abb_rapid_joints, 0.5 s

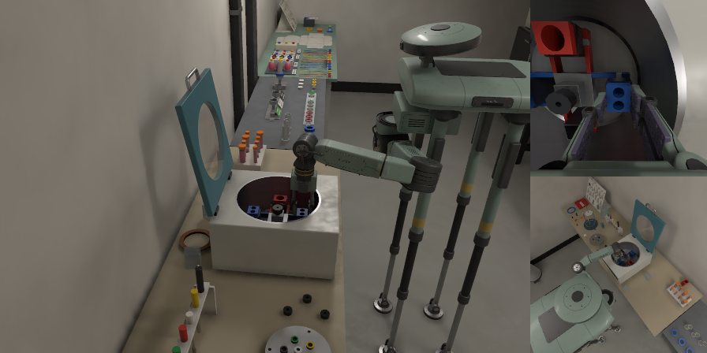R joints -103 101 78 115 75 96 75, 538 298 154, 0 1 -100, -100 -1 0, 36. Torso joints 597. Base. Camera 501 1542 1036, 11 -85 -52, -99 -13 0
MoveAbsJ [-102.7,101.4,77.9,114.9,74.9,95.8,75.4], vmax, fine, tool0;
g_MoveTo 36.3;
Set_torso [597.2];
Set_base [0.0,0.0,0.0];

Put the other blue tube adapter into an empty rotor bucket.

MoveAbsJ [-102.9,101.0,78.4,115.1,75.4,95.3,75.4], vmax, fine, tool0;
g_MoveTo 51.5;
Set_base [-0.1,0.2,0.0];
